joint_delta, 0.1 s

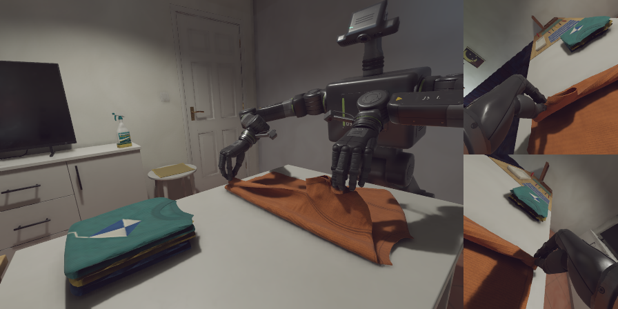R joints 79 61 -81 121 -152 65 -108, 548 -235 51, 26 0 -96, 96 0 26, 0, tips 14 40 125, 21 51 126, 4 50 125, -12 47 122, -28 49 109. L joints 93 40 -88 133 32 -98 96, 481 116 104, 27 0 -96, -96 -14 -26, 0, tips 13 -41 125, 22 -50 126, 6 -51 126, -12 -47 122, -28 -49 109. Torso joints 178. Base. Camera 941 346 293, -56 -80 -22, -81 58 -7

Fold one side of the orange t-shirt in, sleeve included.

R482510497517464495522500t506540477i497477488m501489494r500500500l500501500 L467500469535436478532500t508459476i497523488m499513493r500500500l500500500
